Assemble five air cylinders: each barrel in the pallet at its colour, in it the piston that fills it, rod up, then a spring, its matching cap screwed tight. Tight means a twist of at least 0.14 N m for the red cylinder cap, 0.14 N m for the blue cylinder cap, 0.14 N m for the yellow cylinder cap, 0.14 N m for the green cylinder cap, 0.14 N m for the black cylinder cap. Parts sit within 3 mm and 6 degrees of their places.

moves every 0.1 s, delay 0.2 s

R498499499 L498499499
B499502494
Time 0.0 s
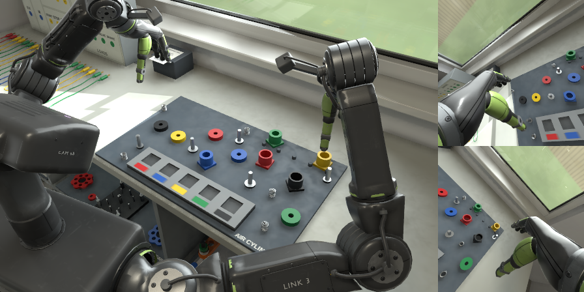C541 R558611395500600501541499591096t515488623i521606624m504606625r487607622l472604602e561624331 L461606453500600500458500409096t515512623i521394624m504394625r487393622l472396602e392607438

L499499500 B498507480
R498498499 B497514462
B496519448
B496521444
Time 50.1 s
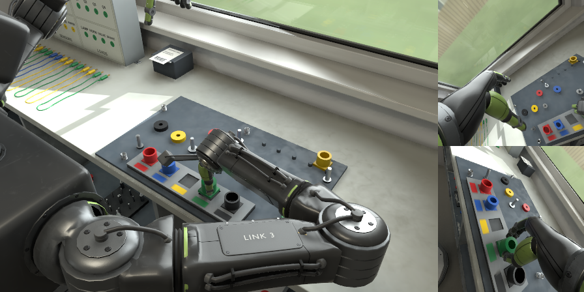C541 R494661406500600500488500599031t515522624i524567625m506568626r490542556l478542551e546606323 L475569446500600500439500421096t515512623i521394624m504394625r487393622l472396602e404570447

R498501501500500496500
R498501501500500497500
R498502500
R499503500
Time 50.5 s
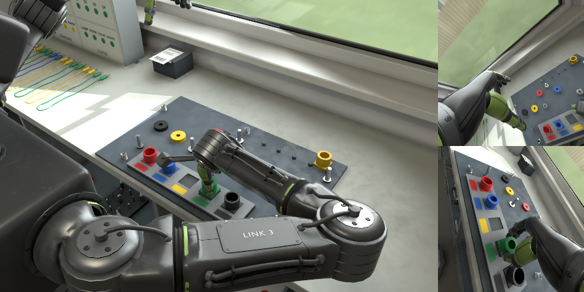C541 R494661407504600500489500599031t515522624i524567625m506568626r490542556l478542551e545606325 L475569446500600500439500421096t515512623i521394624m504394625r487393622l472396602e404570447

R499503499
R499502499
R499502499
R499502499
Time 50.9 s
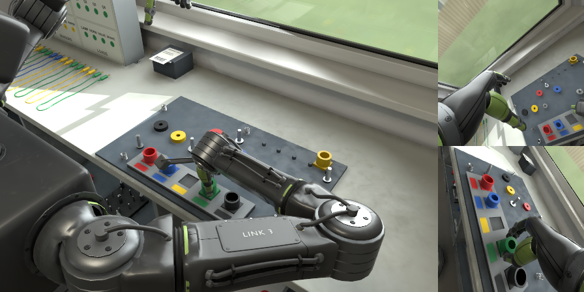C541 R494663407505600500489500599031t515522624i524567625m506568626r490542556l478542551e545607325 L475569446500600500439500421096t515512623i521394624m504394625r487393622l472396602e404570447

R499502500
hold
hold
Rt501509498i500496499m500496498
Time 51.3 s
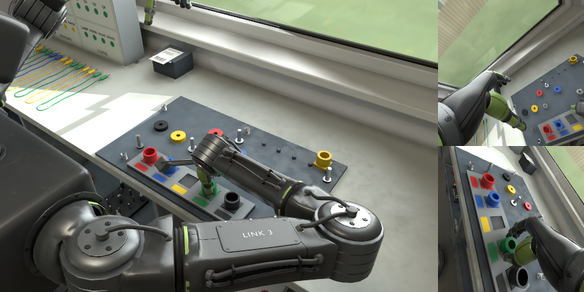C541 R494664407505600500489500599031t515522624i524567625m506568625r490542556l478542551e545607325 L475569446500600500439500421096t515512623i521394624m504394625r487393622l472396602e404570447

Rt500503500i500499500m500498500
R499498499t500499500i500501500m500501500
R499496499t500497500i500503500m500503500
R499493499t500495500i500505500m500505500
R500488500t500491500i500512500m500512500r500500503l501498503
R505481502500501500500t500495500i500510500m500509500r500499504l500499503
R513476504500503500500i500506500r500498507l501498505
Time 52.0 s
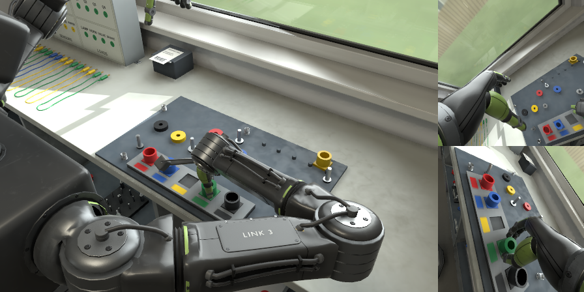C541 R494662407505600500489500599040t515518624i524572625m506572625r490542556l478542551e545606325 L475569446500600500439500421096t515512623i521394624m504394625r487393622l472396602e404570447

R528480510500505500500r500500504l500499503e502486493
R541487515500507500500r500500504e502488492
R548493517500508501500r500500502l500500502
R550497517501509501500r500500502
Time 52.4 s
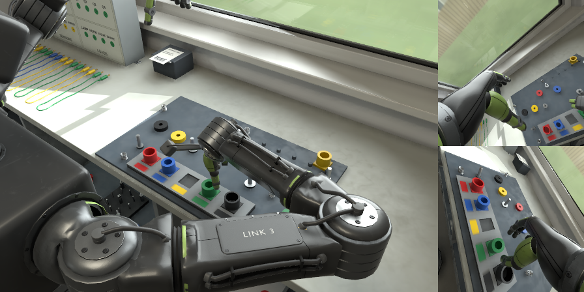C541 R503654410505600500494500600052t515513624i524580625m506580625r490541562l478540556e546600322 L475569446500600500439500421096t515512623i521394624m504394625r487393622l472396602e404570447

R550498517501510501500r500500502
R549499517500510501500l500500502
R549499517500511500500r500499501
R549499518501511500500l501500501e499498511
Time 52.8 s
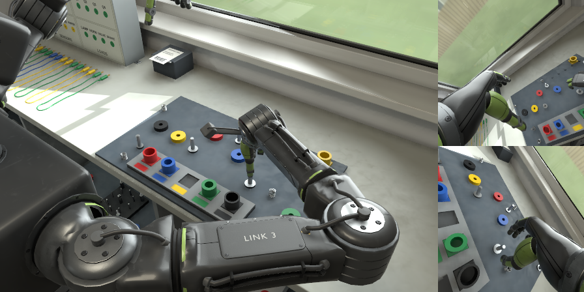C541 R525653418502600500508500600052t515513624i524580625m506580625r490541565l478540558e546601321 L475569446500600500439500421096t515512623i521394624m504394625r487393622l472396602e404570447

R548499518501510500500
R549499517500510500500l501499501
R549499517500510500500
R548501517501509500500
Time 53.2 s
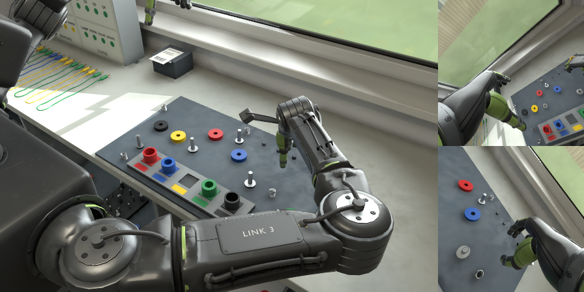C541 R548653426501600500524500597052t515513624i524580625m506580625r490540566l479540559e545601327 L475569446500600500439500421096t515512623i521394624m504394625r487393622l472396602e404570446

R540503515501507500500
R532505512500505500500
R519507507500503499500
R508508503
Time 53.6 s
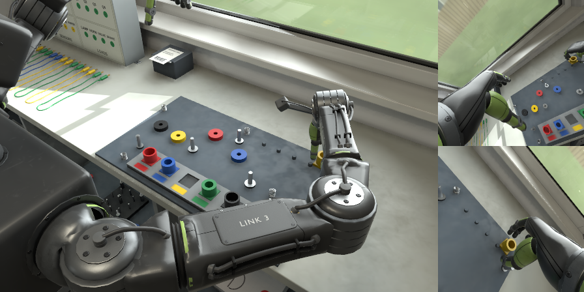C541 R568654432499600500535500593052t515513624i524580625m506580625r490540566l479539560e542603337 L475569446500600500439500421096t515512623i521394624m504394625r487393622l472396602e404570446

R502506500
hold
R499500500
hold
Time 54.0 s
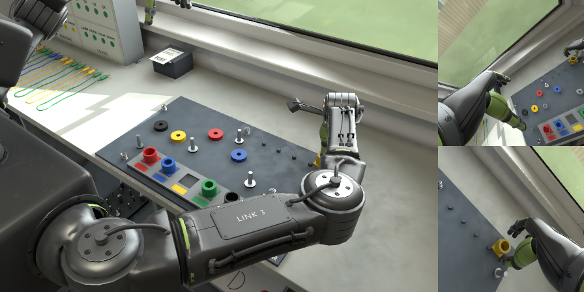C541 R572657434500600500537500593052t515513624i524580625m506580625r490540566l479539560e542605338 L475569446500600500439500421096t515512623i521394624m504394625r487393622l472396602e404570446

hold
hold
hold
hold
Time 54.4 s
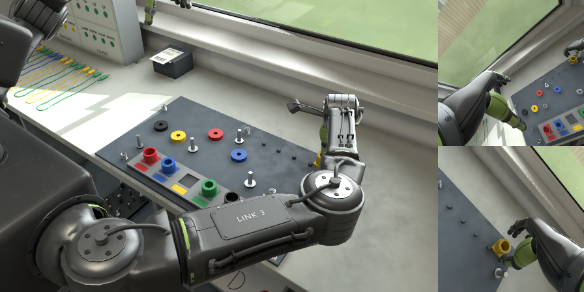C541 R572658434500600500537500593052t515513624i524580625m506580625r490540566l479539560e542605338 L475569446500600500439500421096t515512623i521394624m504394625r487393622l472396602e404570446

R498501499
R499505500
R499510500
R498513500
R498513499
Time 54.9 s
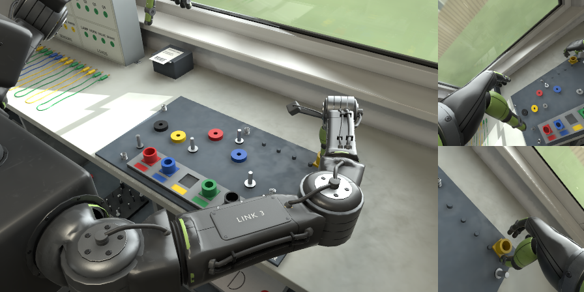C541 R572660434500600500537500593052t515513624i524580625m506580625r490540566l479539560e541607339 L475569446500600500439500421096t515512623i521394624m504394625r487393622l472396602e404570446

R499509499
R499504499
R498501499
hold
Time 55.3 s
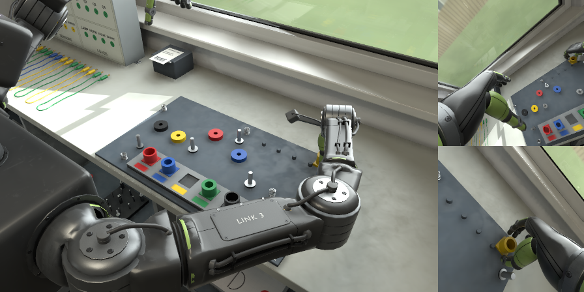C541 R572665434500600500537500593052t515513624i524580625m506580625r490540566l479539560e541609339 L475569446500600500439500421096t515512623i521394624m504394625r487393622l472396602e404570446

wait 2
Rt500505500i500495500m500495500
hold
Rt500505500i500495500m500495500
Rt500504500i500495500m500495500
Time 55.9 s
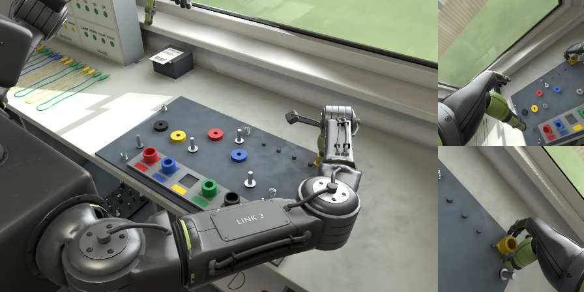C541 R572665434500600500537500593047t515516624i524577625m506578625r490540566l479539560e541609339 L475569446500600500439500421096t515512623i521394624m504394625r487393622l472396602e404570446

Rt500504500i500495500m500495500
Rt500504500i500495500m500495500
Rt500504500i500495500m500495500
Rt500504500i500495500m500499500
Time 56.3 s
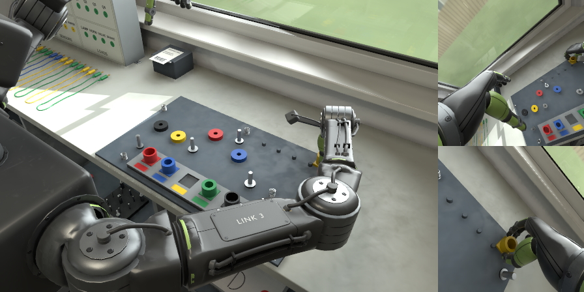C541 R572665434500600500537500593036t515521624i524571625m506572625r490540566l479539560e541609339 L475569446500600500439500421096t515512623i521394624m504394625r487393622l472396602e404570446

Rt500501500i500499500m500499500
Rt500505499i499498499m500497499r500500499l500500499
Rt500510498i499496499m500494498r500500497l500500497
Rt500508498i499496499m500495498l501500497
Rt500508498i499495499m500495498r500500497
R499496500r500500497l501501497
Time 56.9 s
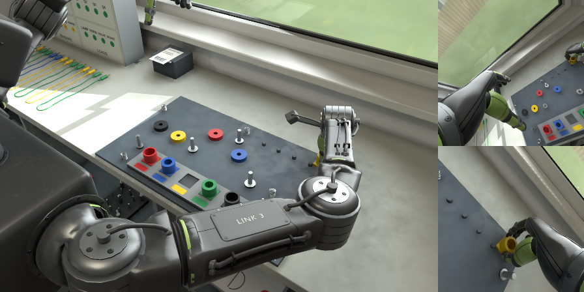C541 R572665434500600500537500593032t515523624i524569625m506570626r490540564l479539558e541609339 L475569446500600500439500421096t515512623i521394624m504394625r487393622l472396602e404570446

R499491500m500495499
R495483499i500496499r500500497l500500498
R488476497r500501497l500500498
R477473495
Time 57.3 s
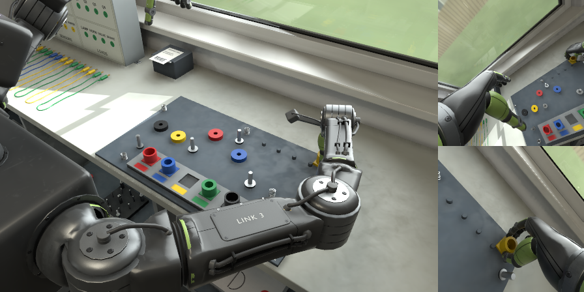C541 R572663434500600500537500593032t515522624i523568625m506569625r490540561l479540555e541607338 L475569446500600500439500421096t515512623i521394624m504394625r487393622l472396602e404570446

R465474493500499500500
R454478491t501509498r500501498l500501498e505485487
R450484490500499500500t501511498i499496499m500495498
R447489490t501512498i499495499m500494498
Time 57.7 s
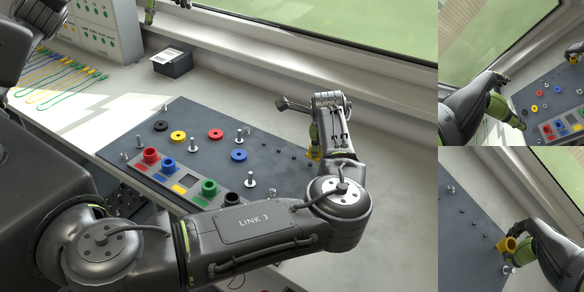C541 R560653432500600500536499593031t515522624i524568625m506569626r490541558l479540553e544601332 L475569446500600500439500421096t515512623i521394624m504394625r487393622l472396602e404570446

R446493490499498501500r500501499l500501499
R447495490
R446496490500498500500i499494499r500501499
R446497490e498494507
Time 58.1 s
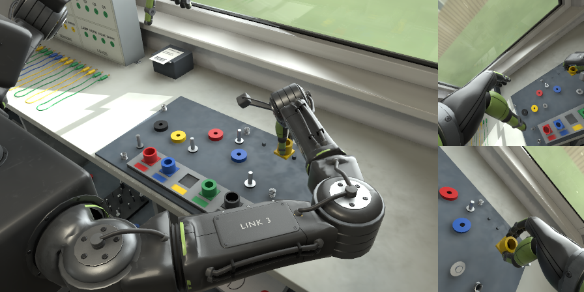C541 R540649428500600500535500594031t515523624i524568625m506569625r490542557l478541551e545599329 L475569446500600500439500421096t515512623i521394624m504394625r487393622l472396602e404570446

R445498489500498500500
R446499489
R446500490499498501500
R446503490
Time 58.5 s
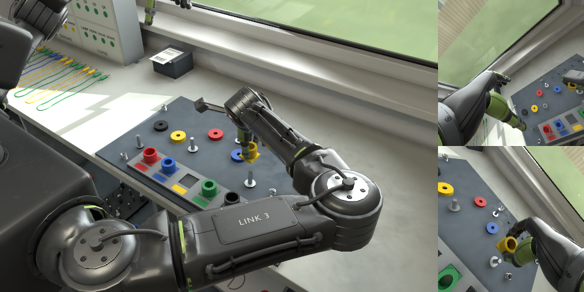C541 R514648423501600501532499595031t515523624i524568626m506569625r490542556l478541551e543598334 L475569446500600500439500421096t515512623i521394624m504394625r487393622l472396602e404570446

R447506490500499500500
R451511490500499500500
R457516491e488508526 Le500501501
R469518493500499500500e488509521
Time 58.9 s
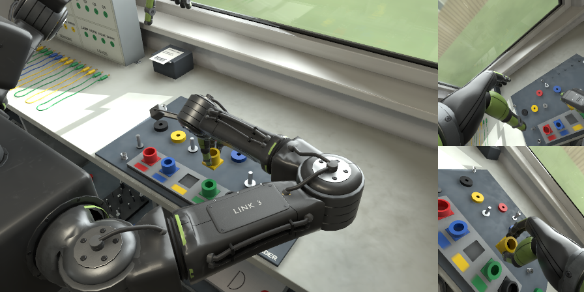C541 R494650420500600500531499595031t515523624i524568626m506569625r490543556l478541551e541599342 L475569446500600500439500421096t515512623i521394624m504394625r487393622l472396602e404570446

R484518496e493511511
R494514498e497509504
R498507498
R500502499
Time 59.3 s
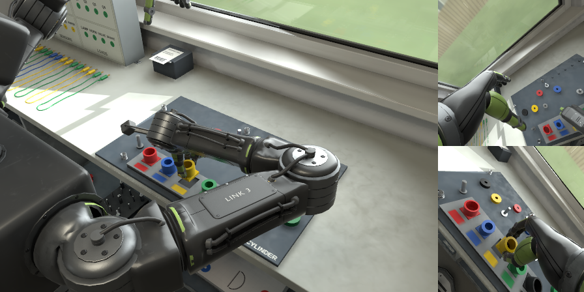C541 R480659417501600500530500595031t515523624i524568626m506569625r490543556l478541551e536604351 L474569446500600500439500421096t515512623i521394624m504394625r487393622l472396602e404570447

hold
R500500499
hold
hold
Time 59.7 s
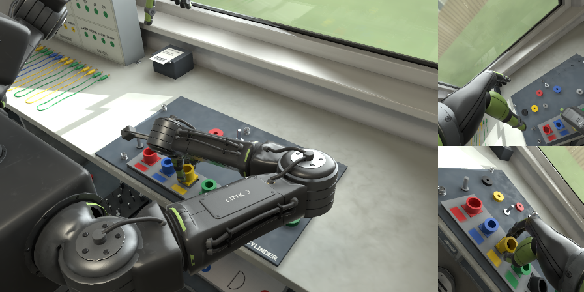C541 R480661417500600500530500595031t515523624i524568626m506569625r490542556l478541551e536604351 L475569446500600500439500421096t515512623i521394624m504394625r487393622l472396602e404570447

hold
R500501500500499500500
R501503500500498501500
R501503500
R500502500500499500500
R499502499
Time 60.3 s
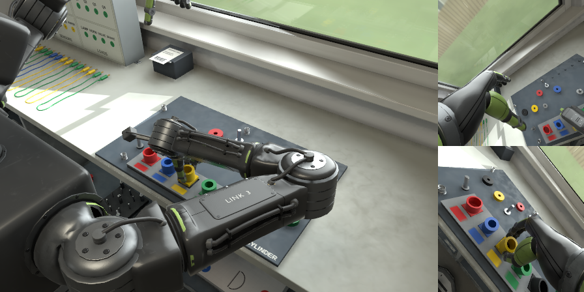C541 R480662417499600500528500596031t515523624i524568626m506569625r490543556l478541551e536605350 L475569446500600500439500421096t515512623i521394624m504394625r487393622l472396602e404570447

R499503499
R499503499
R499502499
R499501499
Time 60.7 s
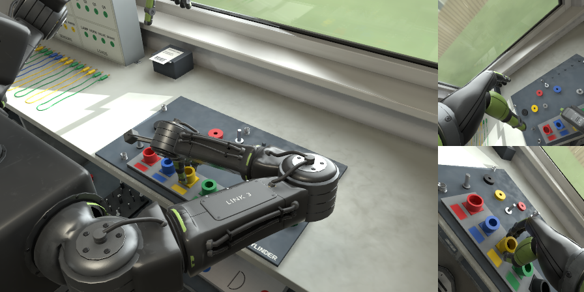C541 R480663417500600500528500596031t515523624i524568626m506569625r490542556l478541551e536606350 L475569446500600500439500421096t515512623i521394624m504394625r487393622l472396602e404570447

hold
hold
Rt501510498i500495498
Rt501508499i500496499m500495499
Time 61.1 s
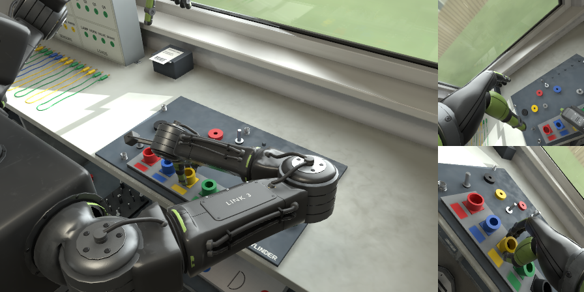C541 R480664417500600500528500596031t515522624i524568625m506569625r490542556l478541551e536607350 L475569446500600500439500421096t515512623i521394624m504394625r487393622l472396602e404570447

R500500500
hold
Rm500496499
Rt501511498
Rt501512498i499496499m499495498
Rt501513497i499495499
Rt501506499i500498499m500497499
Rt500499500i501500500m501500500
R500499499t500497500i500502500m501502500
R499498499t500496500i500504500m500504500
R499495499t500491500i500512500m500512500r500499502l500499501
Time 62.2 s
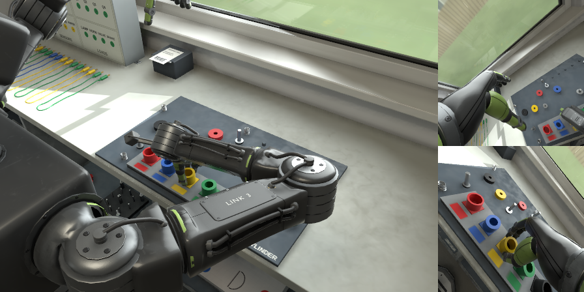C541 R480664417500600500528500596034t515520624i525568625m506570625r490542556l478541551e536607350 L475569446500600500439500421096t515512623i521394624m504394625r487393622l472396602e404570447

R499491499t500493500i499511500m500510500r500497503l501497503
R500484502t500496500i499507500m500506500r500498506l501498505
R500477507500498500500r500499504
R500476520500495500500t500501500r500500503
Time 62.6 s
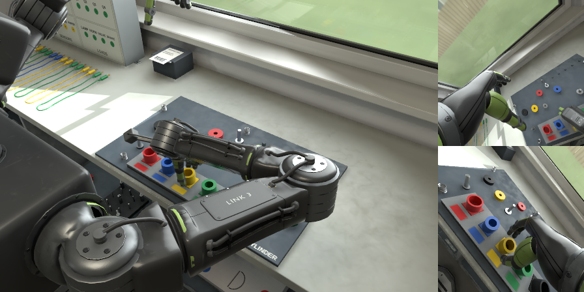C541 R480661418500600500528500596052t515513624i524580625m506580625r490540559l479539554e536605350 L475569446500600500439500421096t515512623i521394624m504394625r487393622l472396602e404570447

R500482536500492500500r500500502l500501503
R500489547500490500500r500500502e488492521
R499495550500489500500r500500502l500500503e485496523
R499498546501490500500r500500502e484500522
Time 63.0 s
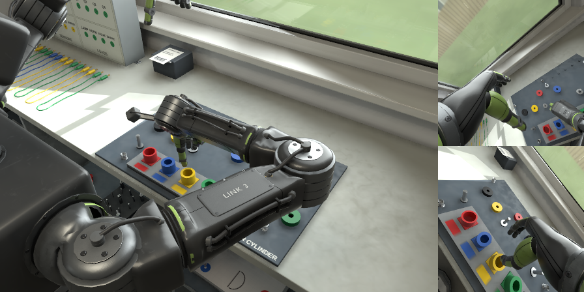C541 R481653432500600499517501599051t515514624i524580625m506580625r490540563l479540558e533600355 L475569446500600500439500421096t515512623i521394624m504394625r487393622l472396602e404570447

R500501539501492500500r500500502
R500505528501495500500
R500508515501497500500
R500507505
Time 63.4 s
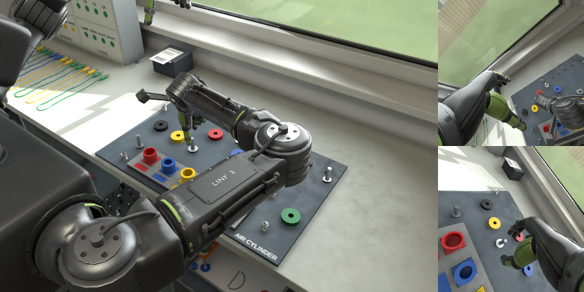C541 R481653449500600499505501600051t515514624i524580625m506580625r490540565l478539559e526601364 L474569446500600500439500421096t515512623i521394624m504394625r487393622l472396602e404570446

R500504500
hold
R500500499
hold
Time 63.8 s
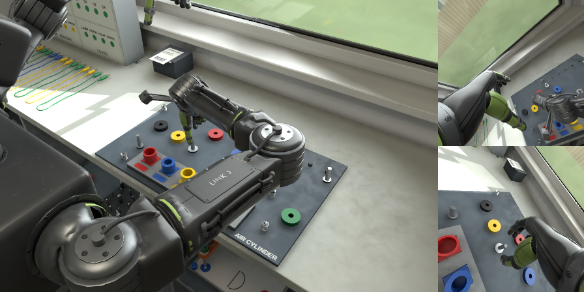C541 R481656451500600500504500600051t515514624i524580625m506580625r490540565l478539559e526602365 L475569446500600500439500421096t515512623i521394624m504394625r487393622l472396602e404570446

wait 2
R500503498t500512500i500488500m500488500
R500507498
R500511499t500501500i500499500m500498500
R500512499t500505499i500498500m500498499r500500499l500500499
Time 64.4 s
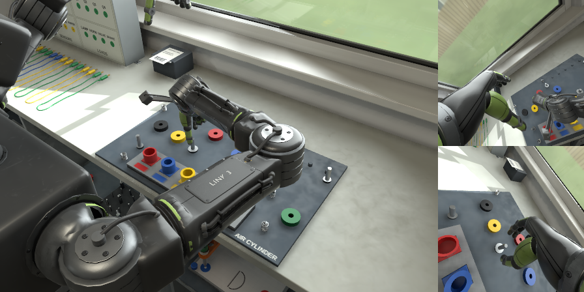C541 R481657451500600500504500600040t515519625i524574625m506574626r490540565l478539559e526604365 L474569446500600500439500421096t515512623i521394624m504394625r487393622l472396602e404570446

R500508499t500503500i500497500m500497500r500500501l501500500
R500503499t500504499i500496499m500496499r499500500
R500500499t500506499i500496499m500495499r500501499l500500499
Rt500501500i500499500m500499500r500501500l500500501
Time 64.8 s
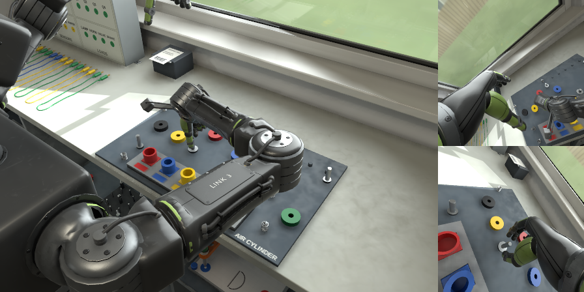C541 R481661451500600500504500600029t515525624i524569625m506569625r490540566l479539559e525606365 L475569446500600500439500421096t515512623i521394624m504394625r487393622l472396602e404570446

Rt500504500i500498500m500498500r500500499l500500499
Rt500497501i500502501m500501501r500500501l500500501
Rt500502500i500499500m500498500
Rt500498500i500501500m500501500r500500501
hold
R500498499
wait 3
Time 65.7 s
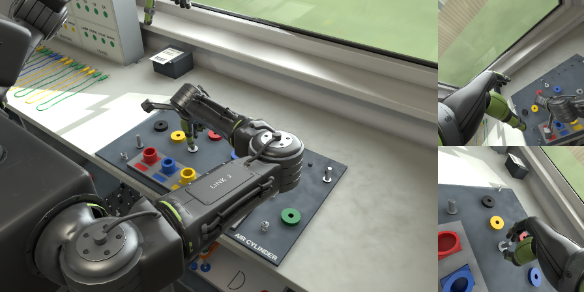C541 R481661451500600500504500600026t515526624i524568625m506567625r490540566l478539560e526606365 L474569446500600500439500421096t515512623i521394624m504394625r487393622l472396602e404570446

Rt500504500i500496500m500496500
hold
Ri500496500m500496500
Rt500503500i500496500m500496500
Rt500503500i500496500m500496500
Ri500496500m500496500
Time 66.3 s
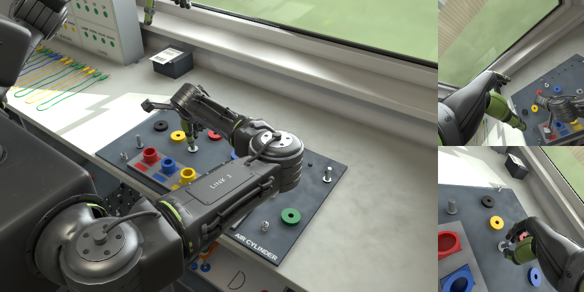C541 R481661451500600500504500600018t515530624i524564625m506563625r490540566l478539560e526606365 L474569446500600500439500421096t515512623i521394624m504394625r487393622l472396602e404570446

Rt500503500i500496500m500496500
Rt499503500i500496500m500496500
Rt499503500i500496500m500495500
Rt500503500i500496500m500495500
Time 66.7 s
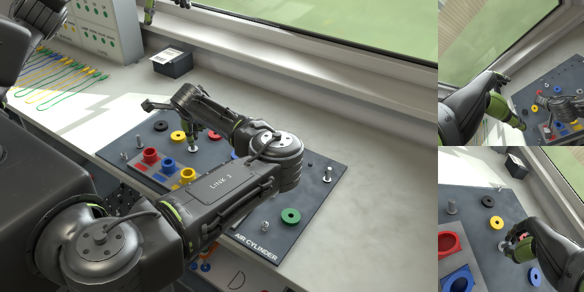C541 R481662451500600500504500600010t516533624i524559625m506558625r490540566l478539560e526606365 L474569446500600500439500421096t515512623i521394624m504394625r487393622l472396602e404570446

Rt500499500i500495500m500499500
Rt501500500i500498500m500499500
Rt500505499i499499499m500498499l500500499
Rt501510497i499499498m500496498r500500497l501500497
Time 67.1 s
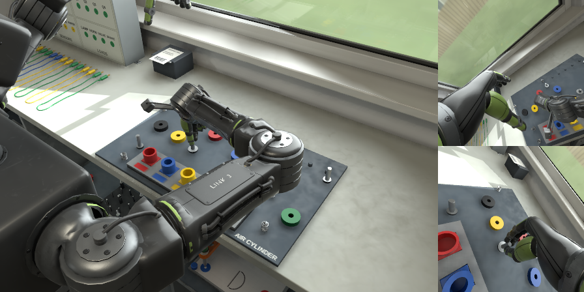C541 R481661451500600500504500600006t515534624i524555626m506555626r490540566l478539560e526606365 L474569446500600500439500421096t515512623i521394624m504394625r487393622l472396602e404570446

hold
Ri499496499m499496498r500500497
Rt500506498i499495499r500500497l501500498
Rm500495498l500500498
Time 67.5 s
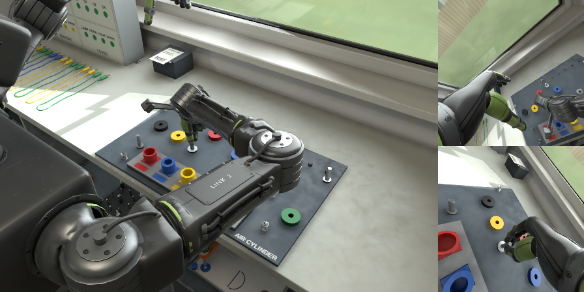C541 R481662451500600500504500600004t515536624i524556625m507555625r490540564l479539557e526606365 L474569446500600500439500421096t515512623i521394624m504394625r487393622l472396602e404570446

Rr500500497l500500498
R500497499m500497499r500500497l500500498
R500493499
R498485498t500507498r500501498l500501498
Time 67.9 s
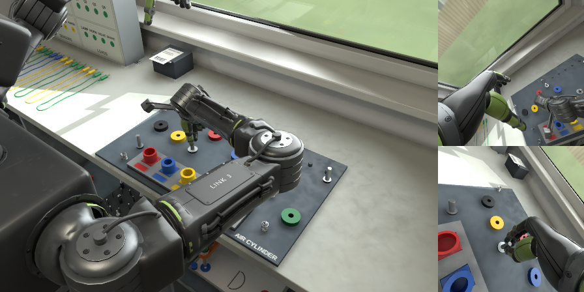C541 R481662451500600500504500600004t515536624i524555625m507554625r490540561l479539555e526606365 L474569446500600500439500421096t515512623i521394624m504394625r487393622l472396602e404570446

R495477496
R486472492e499483503
R475471488t499507498r499501499l500501499e495481506
R464476483e491485509
